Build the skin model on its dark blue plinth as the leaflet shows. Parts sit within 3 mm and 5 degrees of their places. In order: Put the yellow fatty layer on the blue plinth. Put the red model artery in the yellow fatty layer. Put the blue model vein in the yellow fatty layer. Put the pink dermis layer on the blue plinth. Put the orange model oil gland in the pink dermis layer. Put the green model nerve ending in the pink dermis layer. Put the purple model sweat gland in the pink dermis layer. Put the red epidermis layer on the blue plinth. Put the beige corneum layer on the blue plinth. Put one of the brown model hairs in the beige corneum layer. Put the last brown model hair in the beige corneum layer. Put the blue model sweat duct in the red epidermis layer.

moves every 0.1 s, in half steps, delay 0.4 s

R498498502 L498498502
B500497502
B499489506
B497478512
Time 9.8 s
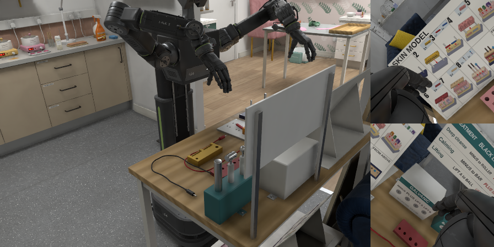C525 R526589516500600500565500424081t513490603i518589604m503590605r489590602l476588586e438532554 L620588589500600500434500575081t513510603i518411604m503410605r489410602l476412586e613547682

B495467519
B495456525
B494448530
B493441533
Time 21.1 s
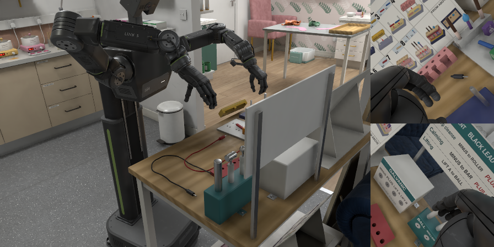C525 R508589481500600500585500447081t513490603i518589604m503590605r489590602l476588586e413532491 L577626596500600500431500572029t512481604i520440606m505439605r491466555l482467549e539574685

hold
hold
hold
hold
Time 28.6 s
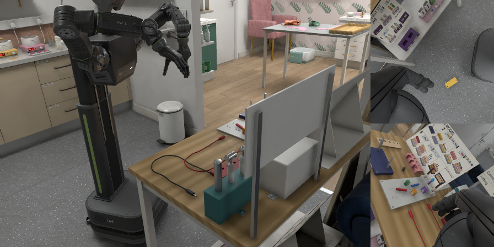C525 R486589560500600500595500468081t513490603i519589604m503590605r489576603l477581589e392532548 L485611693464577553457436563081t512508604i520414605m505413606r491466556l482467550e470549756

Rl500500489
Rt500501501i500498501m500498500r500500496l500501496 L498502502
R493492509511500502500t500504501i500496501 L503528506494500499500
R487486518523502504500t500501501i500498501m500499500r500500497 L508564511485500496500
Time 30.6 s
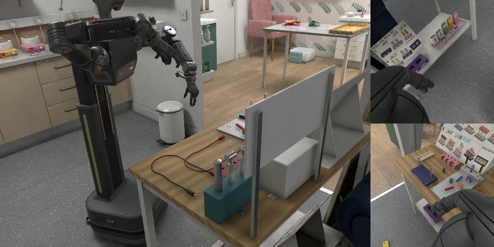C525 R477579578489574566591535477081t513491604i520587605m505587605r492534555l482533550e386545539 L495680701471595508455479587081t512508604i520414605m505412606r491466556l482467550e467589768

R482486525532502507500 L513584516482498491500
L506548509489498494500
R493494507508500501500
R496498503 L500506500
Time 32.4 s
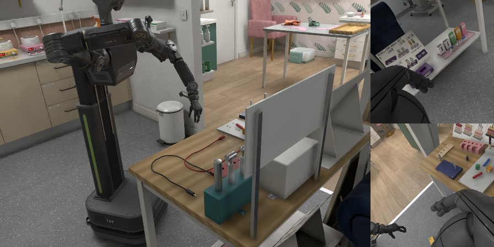C525 R472574586487549586588546487081t513491604i520587605m505587605r492534555l482533550e383552536 L500707705477597489454499589081t512508604i520414605m505412606r491466556l482467550e466608763

R498546500e502546502 L500544500e500548500
R498554500e502554500 L498554500e500556500
R498562500e502558500 L498562500e500562498
R496570501e502562498 L498570500e501568494
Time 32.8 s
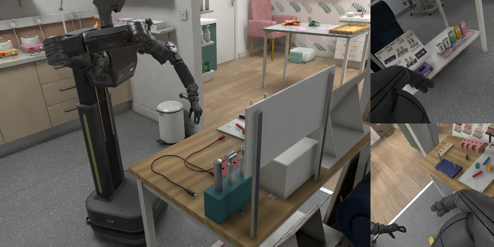C525 R472578586487549586588546487081t513491604i520587605m505587605r492534555l482533550e383556535 L500711705477597489454499589081t512508604i520414605m505412606r491466556l482467550e466612763

R496566501e500560498 L498566500e501564496
R496562501e502558500 L498562500e501562496
R498558500e502556500 L498558500e500558498
R498554500e502554500 L498554500e500556500
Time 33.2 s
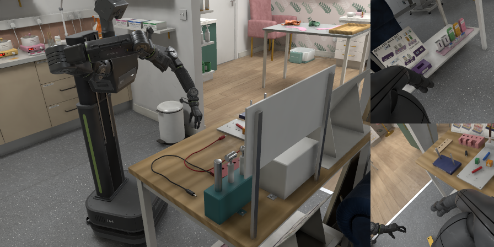C525 R472589586487549586588546487081t513491604i520587605m505587605r492534555l482533550e383565535 L500722705477597489454499589081t512508604i520414605m505412606r491466556l482467550e466621763

R498554500e502554500 L500554500e500556500
R498554500e502554500 L500554500e500556500
R498554500e502554500 L500554500e500556500
R498552500e502554500 L498552500e500554500
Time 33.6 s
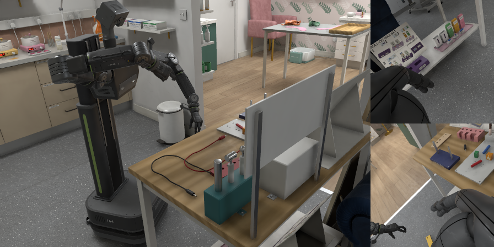C525 R472597586487549586588546487081t513491604i520587605m505587605r492534555l482533550e383574535 L500730705477597489454499589081t512508604i520414605m505412606r491466556l482467550e466631762

R498552500e502552500 L498552500e502554500
R498552500e502552500 L498552500e502552500
R498552500e502552500 L500552500e502554500
R498552500e502554500 L500552500e500554500
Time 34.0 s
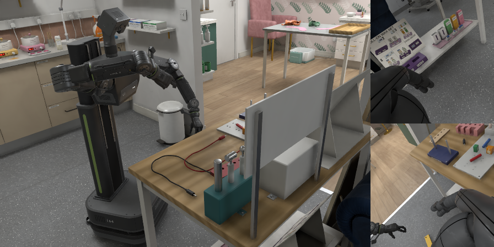C525 R472606586487549586588546487081t513491604i520587605m505587605r492534555l482533550e383583535 L500738705477597489454499589081t512508604i520414605m505412606r491466556l482467550e466639762

R498554500e500554500 L500552500e500556500
R496554501e500554500 L498554500e500556500
R496554501e500554500 L498554500e500556500
R498554500e502554500 L498554500e502556500
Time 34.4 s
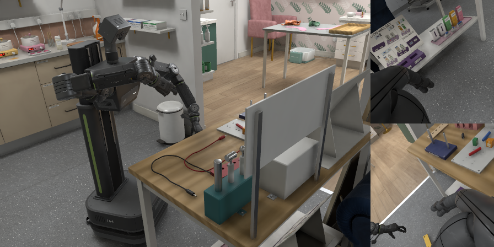C525 R472614586487549586588546487081t513491604i520587605m505587605r492534555l482533550e383591535 L500747705477597489454499589081t512508604i520414605m505412606r491466556l482467550e466648762

R498554500e502554500 L500554500e502556500
R498554500e502554502 L500554500e502556500
R498554500e502556502 L500554500e500556500
R498558500e502558500 L498558500e500560500
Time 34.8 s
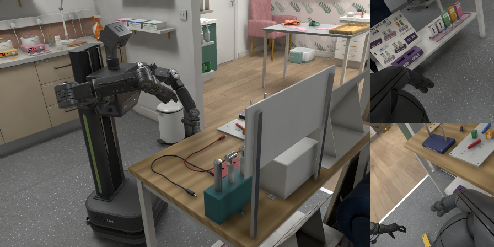C525 R472624586487549586588546487081t513491604i520587605m505587605r492534555l482533550e383599535 L500756705477597489454499589081t512508604i520414605m505412606r491466556l482467550e466656762

R498556500e502558500 L498556500e500558500
R498556500e502558500 L498556500e500558500
R498556500e502558500 L500556500e502558500
R498558500e502558500 L500558500e502560498
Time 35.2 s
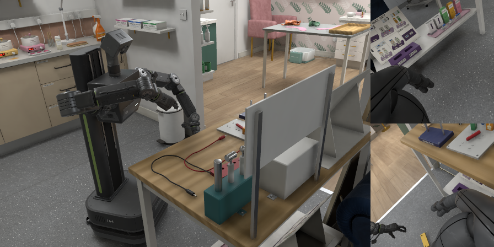C525 R472631586487549586588546487081t513491604i520587605m505587605r492534555l482533550e383608535 L500764705477597489454499589081t512508604i520414605m505412606r491466556l482467550e466665762

R498558500e502556500 L500558500e502558498
R498554500e502554500 L498554500e500556500
R498554500e500554500 L498554500e500556500
R498554500e502554500 L498554500e500556500
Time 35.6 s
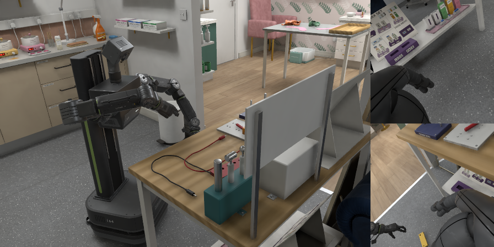C525 R472640586487549586588546487081t513491604i520587605m505587605r492534555l482533550e383617535 L500773705477597489454499589081t512508604i520414605m505412606r491466556l482467550e466674762

R498552500e502552502 L500552500e500554500
R498554500e502554500 L500554500e500556500
R498552500e502554502 L500552500e500554500
R498556500e502556500 L498556500e500556500
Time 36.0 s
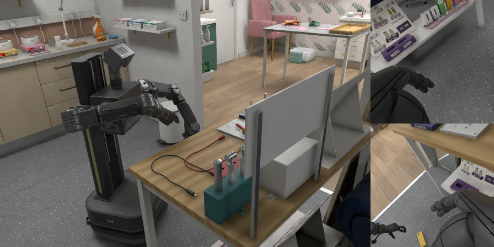C525 R472649586487549586588546487081t513491604i520587605m505587605r492534555l482533550e383626535 L500782705477597489454499589081t512508604i520414605m505412606r491466556l482467550e466683762

R498554500e502556500 L500554500e502556500
R498554500e502556500 L500554500e500556500
R498554500e500556500 L500554500e500556500
R498554500e500554500 L498554500e500556500
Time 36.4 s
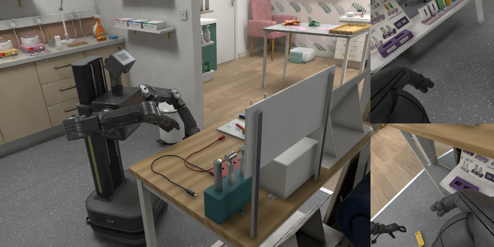C525 R472659586487549586588546487081t513491604i520587605m505587605r492534555l482533550e383634535 L500791705477597489454499589081t512508604i520414605m505412606r491466556l482467550e466691762

R498552500e500552502 L498552500e500552500
R498546500e502550502 L498546500e500548502
R498538500e502546502 L500536500e501540504
R498528500e502536502 L500528500e501532504
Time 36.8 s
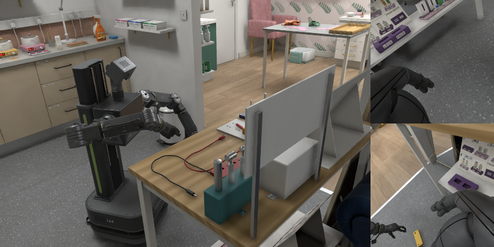C525 R472667586487549586588546487081t513491604i520587605m505587605r492534555l482533550e383643535 L500800705477597489454499589081t512508604i520414605m505412606r491466556l482467550e466700762

R498518500 L500518500e500522502
Le500512500
hold
hold
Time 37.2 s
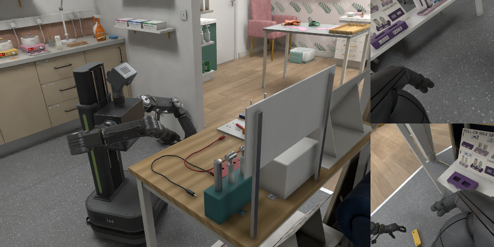C525 R472673586487549586588546487081t513491604i520587605m505587605r492534555l482533550e383651535 L500806705477597489454499589081t512508604i520414605m505412606r491466556l482467550e466707763

hold
R498504500 L500504500
R498512500e502512500 L500512500e502512500
R498524500e502524500 L500524500e502526500
R498538500e502540502 L500538500e500540500
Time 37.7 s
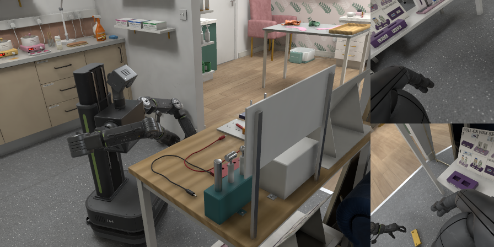C525 R472674586487549586588546487081t513491604i520587605m505587605r492534555l482533550e383652536 L500806705477597489454499589081t512508604i520414605m505412606r491466556l482467550e466708763

R500550500e502550500 L498550500e500552500
R498564500e502558500 L498564500e499562496
R498566500e502560498 L498566500e501566496
R498564500e500560500 L500564500e501564496
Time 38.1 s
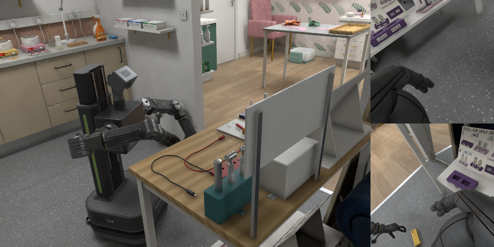C525 R472678586487549586588546487081t513491604i520587605m505587605r492534555l482533550e383655536 L500811705477597489454499589081t512508604i520414605m505412606r491466556l482467550e466711763

R498562500e502560500 L500562500e500562498
R498560500e502560500 L500560500e500562498
R498558500e502558500 L500556500e500558500
R498556500e502556500 L500556500e500558500
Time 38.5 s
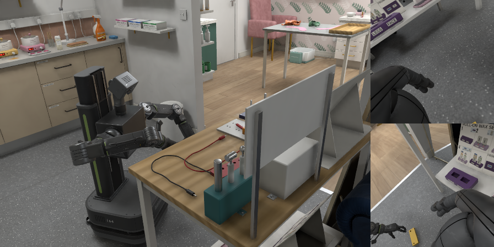C525 R472687586487549586588546487081t513491604i520587605m505587605r492534555l482533550e383664535 L500819705477597489454499589081t512508604i520414605m505412606r491466556l482467550e466721762

R500554500e502556500 L500554500e500556500
R500556500e502556500 L500556500e500558500
R500558500e502556500 L500558500e500558500
R498556500e500556500 L500556500e500556500
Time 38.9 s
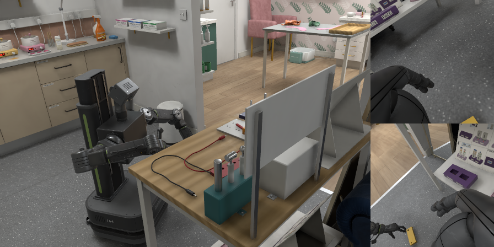C525 R472697586487549586588546487081t513491604i520587605m505587605r492534555l482533550e383673535 L500830705477597489454499589081t512508604i520414605m505412606r491466556l482467550e466730762

R498554500e500556500 L500554500e500556500
R498552500e500554500 L500552500e500554500
R498552500e500554500 L500552500e500554500
R498552500e502554500 L498552500e500554500
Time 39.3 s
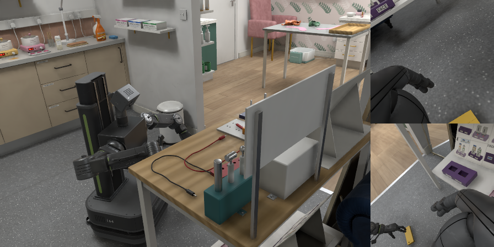C525 R472706586487549586588546487081t513491604i520587605m505587605r492534555l482533550e384682535 L500839705477597489454499589081t512508604i520414605m505412606r491466556l482467550e466739762

R498552500e502552500 L498552500e500554500
R498550500e502552500 L500550500e500552500
R498550500e502550502 L500550500e502552500
R500544500e502550502 L500544500e502548502
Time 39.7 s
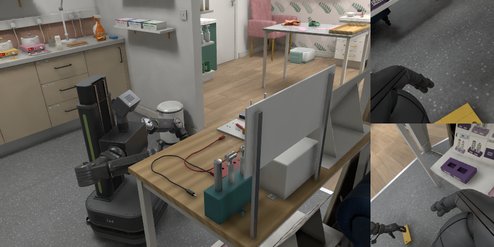C525 R472713586487549586588546487081t513491604i520587605m505587605r492534555l482533550e383690535 L500846705477597489454499589081t512508604i520414605m505412606r491466556l482467550e466747762

R500536500e503542504 L500536500e501538504
Re502528502
L500510500
hold
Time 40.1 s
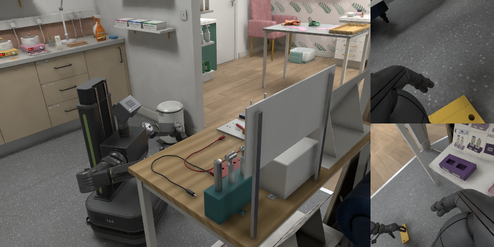C525 R472722586487549586588546487081t513491604i520587605m505587605r492534555l482533550e383699535 L500855705477597489454499589081t512508604i520414605m505412606r491466556l482467550e466755762

R498502500
hold
hold
hold
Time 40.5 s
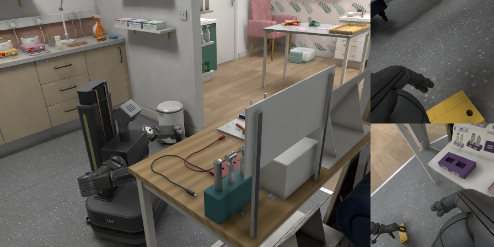C525 R472724586487549586588546487081t513491604i520587605m505587605r492534555l482533550e384702536 L500857705477597489454499589081t512508604i520414605m505412606r491466556l482467550e466758763

L500516498498500500500t500496501i500501500m500501500
L499530496496500499500t500494501i500504500m500504500
L499544496i500503500e488550486
L500548498i500500499m500504500e483554484
L500546500m500504500e487550482
L500538500e487540484
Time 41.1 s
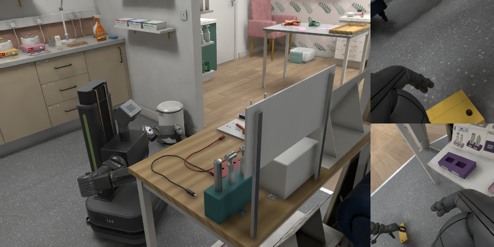C525 R472724586487549586588546487081t513491604i520587605m505587605r492534555l482533550e384702535 L500858705477597488454500589080t512507604i520415606m505413606r491466556l482467550e466760762

L500524500i500494498m500500499
L500512500t500492501i500497499m500503500r500500499l500500499
Lt500500499i500494499m500501500l500499500
Lt500501499i500498498m500501500
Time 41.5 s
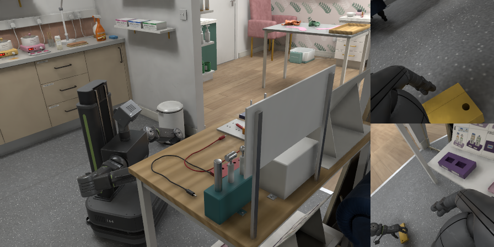C525 R472724586487549586588546487081t513491604i520587605m505587605r492534555l482533550e384702536 L500865704477596487454501589070t512502605i520421607m505418606r491466556l482467550e464767760

Lt500504499i501498498l500500501
Li501499499m500499500
Li501498498
Lr500500501
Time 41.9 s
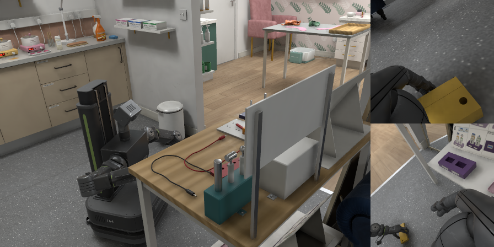C525 R472724586487549586588546487081t513491604i520587605m505587605r492534555l482533550e384702535 L500867704477596487454501589067t512499605i519419607m505420605r491466555l482467550e463769759

L500500500t501495501i500495499m500502500
L502500500t501500500i500498499m501500500
Li500502500m500499500
Lt500502500i500502500m500499500
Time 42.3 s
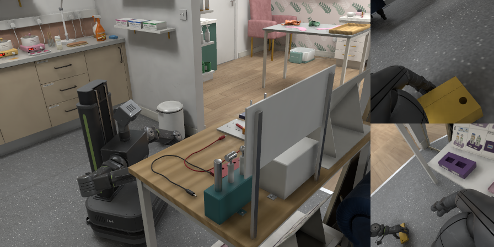C525 R472724586487549586588546487081t513491604i520587605m505587605r492534555l482533550e384702535 L500867704477596487454501589070t512502604i520420607m505419605r491466555l482467550e463769759

Li500499499
Li500496498
Li500496498
Li500496498
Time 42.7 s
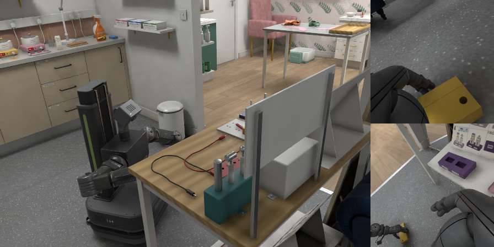C525 R472724586487549586588546487081t513491604i520587605m505587605r492534555l482533550e384702535 L500867704477596487454501589069t513501604i520420607m506419605r491467556l482467551e463769759

Lt500496500i500497498m500506500
Lt500490500i500503498m500511500
Lt500489500m500512500
Lt500490500m500512500
Lt500503500i501505499m500503500
Li500511500m500499500
